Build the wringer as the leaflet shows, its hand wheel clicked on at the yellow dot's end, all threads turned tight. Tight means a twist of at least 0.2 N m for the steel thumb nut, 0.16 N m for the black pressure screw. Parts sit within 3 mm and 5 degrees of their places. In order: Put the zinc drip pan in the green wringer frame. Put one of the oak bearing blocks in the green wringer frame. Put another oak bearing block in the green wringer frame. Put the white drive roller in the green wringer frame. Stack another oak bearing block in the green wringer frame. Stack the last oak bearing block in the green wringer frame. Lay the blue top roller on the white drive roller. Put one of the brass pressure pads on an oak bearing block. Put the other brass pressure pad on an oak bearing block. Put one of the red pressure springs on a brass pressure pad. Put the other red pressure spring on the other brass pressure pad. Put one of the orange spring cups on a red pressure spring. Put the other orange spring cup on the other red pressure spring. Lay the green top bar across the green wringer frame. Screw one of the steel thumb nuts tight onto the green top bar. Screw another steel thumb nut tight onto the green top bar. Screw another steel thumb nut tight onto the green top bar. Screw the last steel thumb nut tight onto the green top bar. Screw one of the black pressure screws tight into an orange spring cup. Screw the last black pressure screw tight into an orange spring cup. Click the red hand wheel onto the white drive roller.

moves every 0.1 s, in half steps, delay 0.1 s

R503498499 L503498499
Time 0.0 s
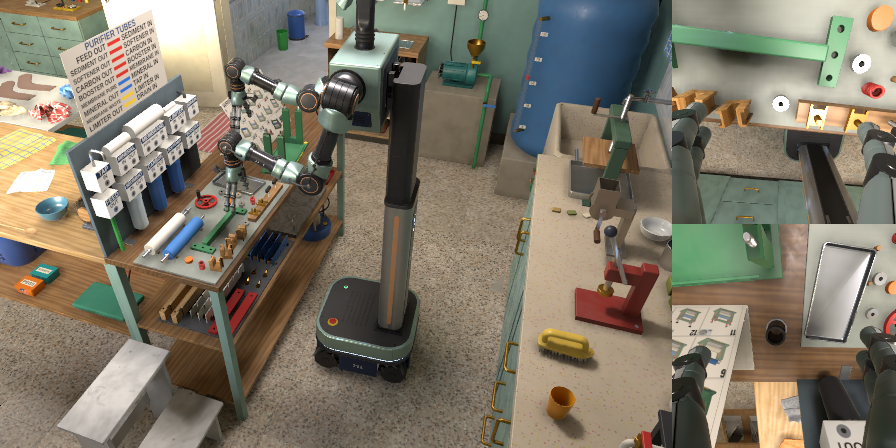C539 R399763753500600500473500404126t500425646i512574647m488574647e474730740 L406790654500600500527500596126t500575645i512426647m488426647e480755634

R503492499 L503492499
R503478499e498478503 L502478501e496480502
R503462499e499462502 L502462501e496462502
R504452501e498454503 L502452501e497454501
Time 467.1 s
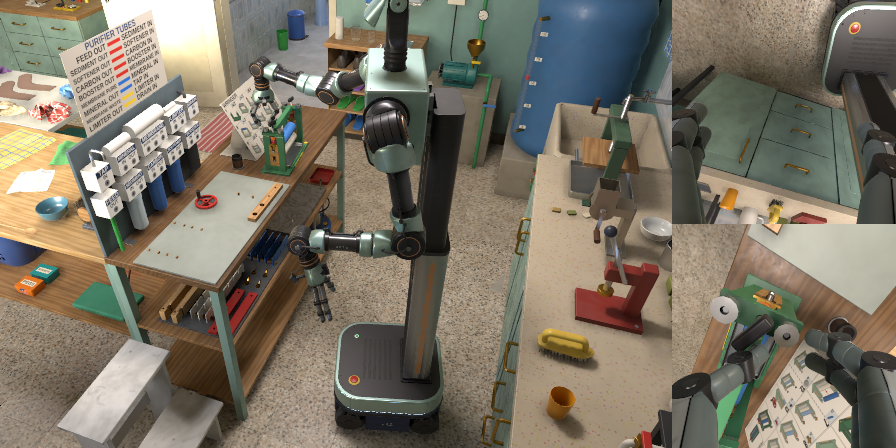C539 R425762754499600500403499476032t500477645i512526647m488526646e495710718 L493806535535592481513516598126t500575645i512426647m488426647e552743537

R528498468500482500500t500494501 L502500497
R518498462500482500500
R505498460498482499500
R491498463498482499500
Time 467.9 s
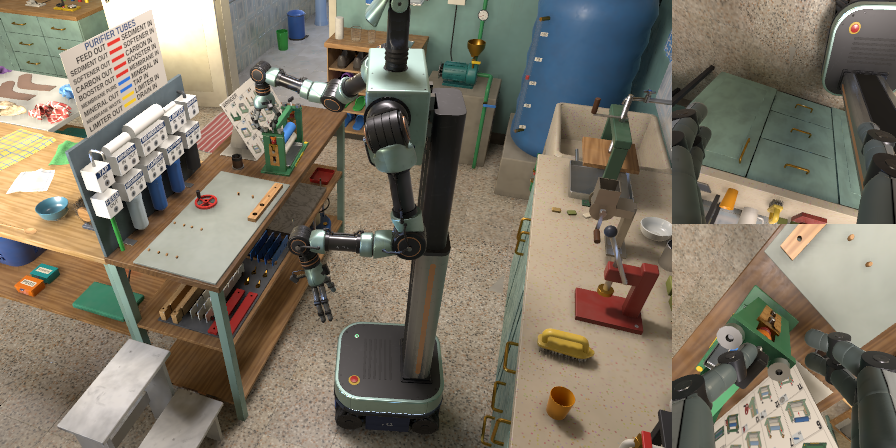C539 R425762743501600500413501450042t500467647i512526647m488526646e500716716 L493806534535592481513516598126t500575645i512426647m488426647e552744537

R478498519501482503500t500507499
R486496532501482503500t500506499
R503500538500482500500
R518500538502482501500t500499500
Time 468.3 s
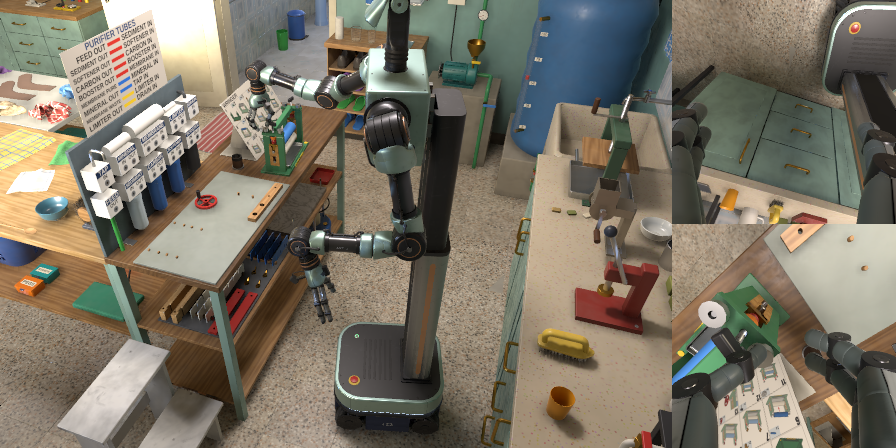C539 R421762746500600500421500439032t500477645i512526647m488526646e494712714 L493806534535592481513516598126t500575645i512426647m488426647e552744537

R532500528502482501500t500497501
R540498515500482500500t500495501
R543498500500482500500t500494501
R540498486500482500500t500494501
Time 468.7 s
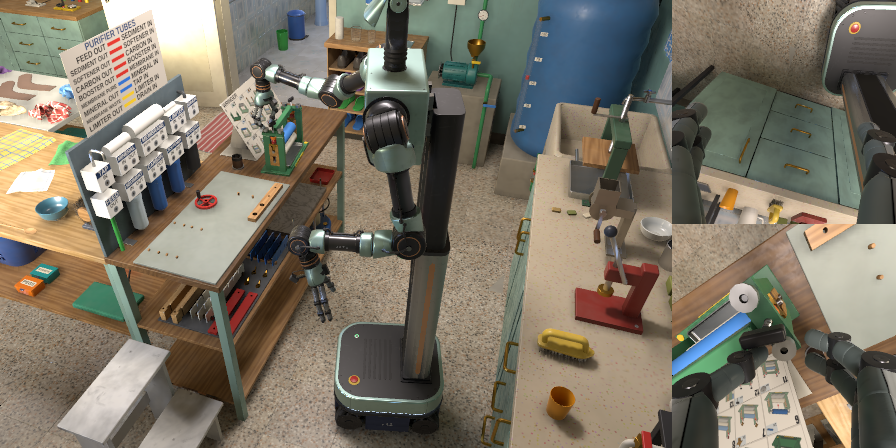C539 R426762751500600500430500429032t500477645i512526647m488526646e498713718 L493806535535592481513516598126t500575645i512426647m488426647e552743537

R534498474501482498500t500495501
R522498467500482500500
R508498462500482500500t500499500
R496498463500484500500t500501500
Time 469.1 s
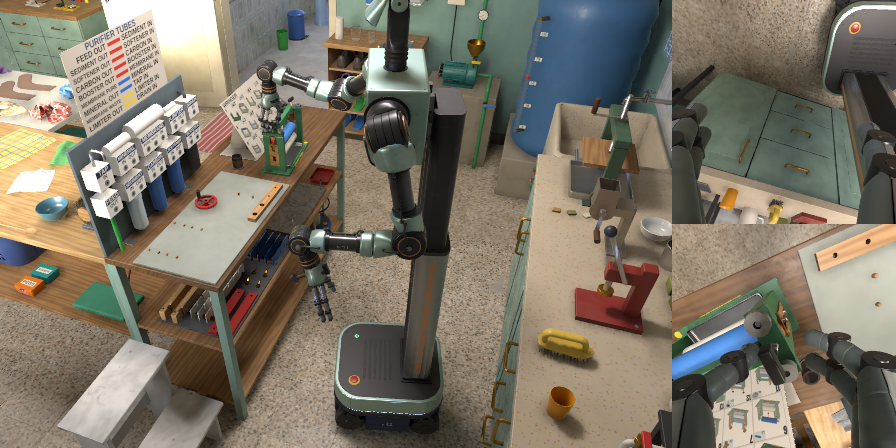C539 R432763746500600500440500420039t500469646i512526647m488526646e506717720 L493806535535592481513516598126t500575645i512426647m488426647e552743537

R483498472500484500500
R474496481500482500500t500504499
R469496492500482500500t500505499
R471498504500482500500t500506499
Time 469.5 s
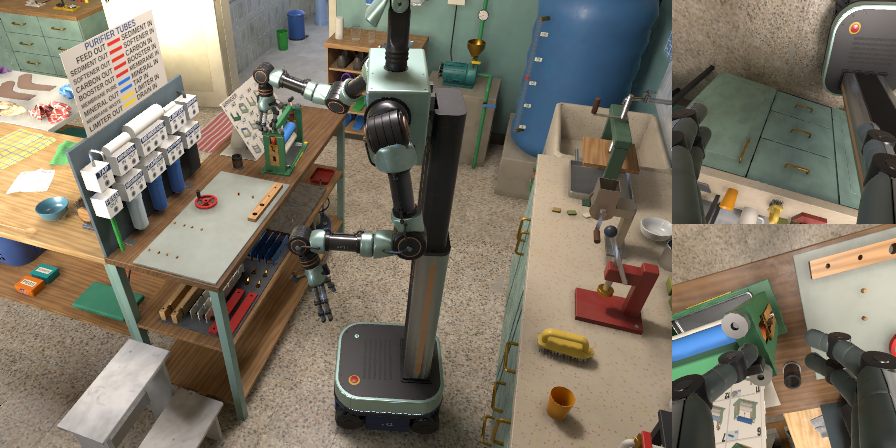C539 R429763741501600500451500413041t500468646i512526647m488526646e503719716 L494806534535592481513516598126t500575645i512426647m488426647e552744537

R474496521501480503500t500505499
R485500533500480500500
R501500539500482500500
R517500536502482501500t500496501
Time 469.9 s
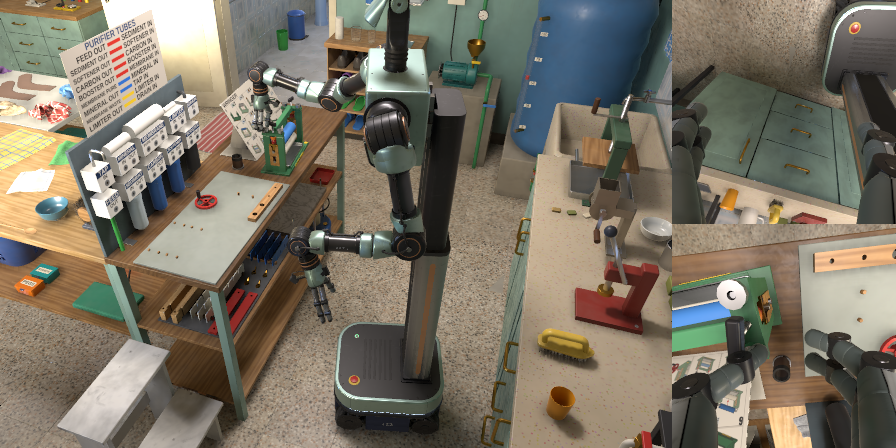C539 R424763744501600500464500407031t500477644i512526647m488526646e497715715 L493806534535592481513516598126t500575645i512426647m488426647e552744537

R532498528502482501500
R540498519500482500500t500494502
R541498503500482500500
R542498492500484500500t500496501
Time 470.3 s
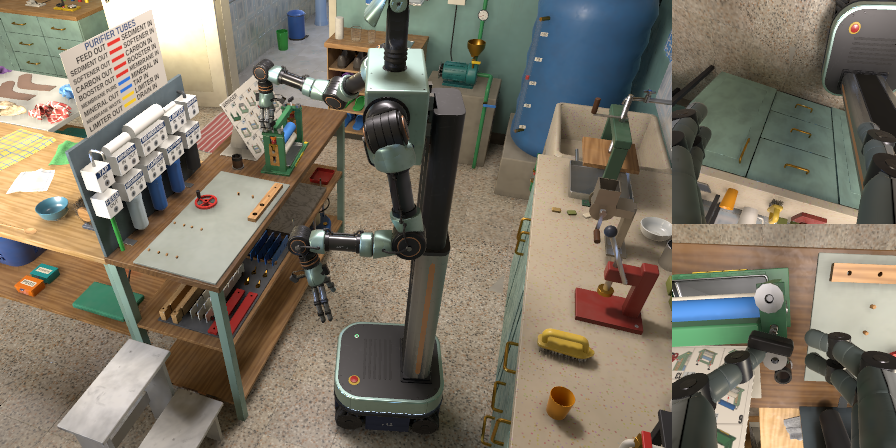C539 R429763749500600500477500403035t500474645i512526647m488526646e502715719 L493806535535592481513516598126t500575645i512426647m488426647e552743537

R536498478500484500500
R524498468500482500500
R509498465500482500500
R497496464500482500500t500503499
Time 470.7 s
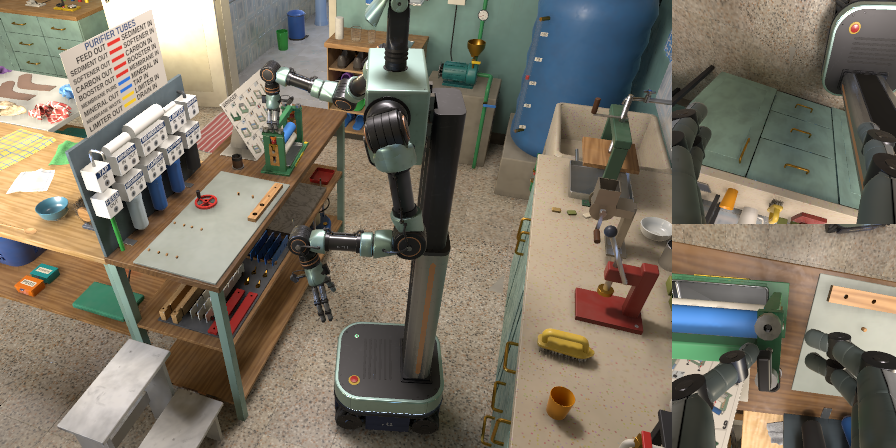C539 R435763745500600501490501401040t500469646i512526647m488526646e510718722 L493806535535592481513516598126t500575645i512426647m488426647e552743537

R486496471498482499500t500504499
R476498479498482499500t500505499
R471498490500482500500t500506499
R467496502501482503500t500504499
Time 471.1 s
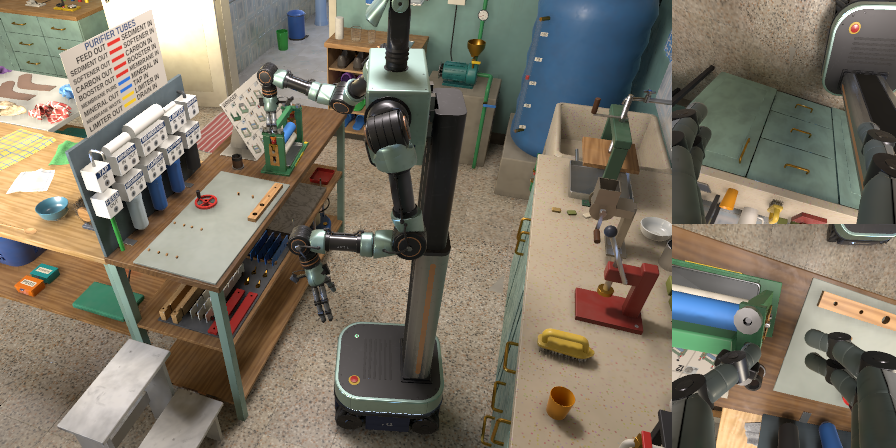C539 R433763740501600500503500400035t500473645i512526647m488526646e507720718 L494806535535592481513516598126t500575645i512426647m488426647e552744537

R472498520501482503500
R483500532500482500500t500498501
R499500538500482500500t500496501
R514500536500482500500t500495502
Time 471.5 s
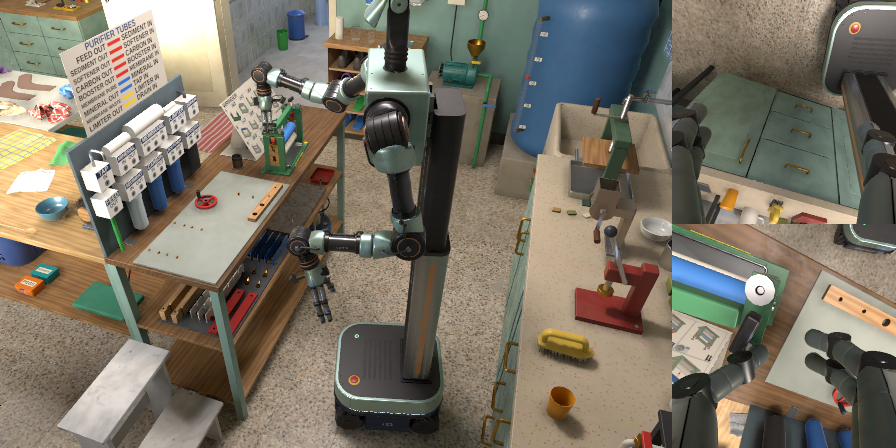C539 R427763743500600500516500401031t500478644i512526647m488526646e501717716 L493806534535592481512516598126t500575645i512426647m488426647e552744537

R531498530500482500500t500494502
R539498521502482501500
R542498509502482501500t500496501
R536498497500484500500t500501500i500496500m500496500
